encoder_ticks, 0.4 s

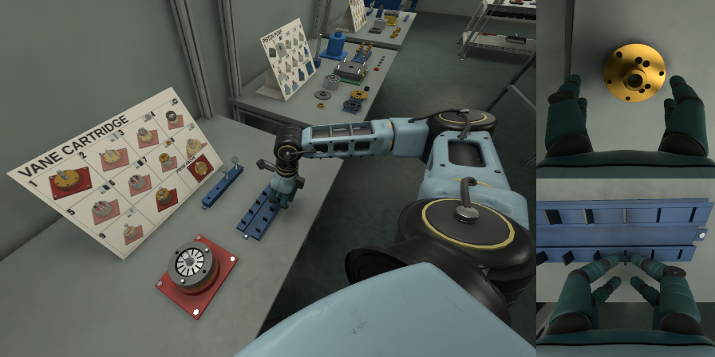R joints 69 75 -87 119 -103 77 -68, 390 -299 38, 0 1 -100, 41 -91 -1, 13, tips 18 -15 131, 19 15 131, -19 14 131, -19 -14 131. L joints 89 108 -106 107 -95 73 -46, 305 534 48, 0 0 -100, 70 -72 0, 112, tips 18 66 131, 19 -66 132, -19 -66 132, -19 66 131. Torso joints 675. Base. Camera 115 -45 571, 53 -38 -76, -58 -81 0
2833,2902,1059,3407,877,2929,1270,13,18,-15,131,19,15,131,-19,14,131,-19,-14,131,3057,3276,845,3268,970,2882,1526,112,18,66,131,19,-66,132,-19,-66,132,-19,66,131,675,0,0,2048

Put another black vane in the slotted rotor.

2828,2899,1055,3405,868,2922,1274,13,18,-15,131,19,15,131,-19,14,131,-19,-14,131,3057,3276,845,3268,970,2882,1526,112,19,66,131,19,-67,132,-19,-66,132,-19,66,131,675,0,0,2048
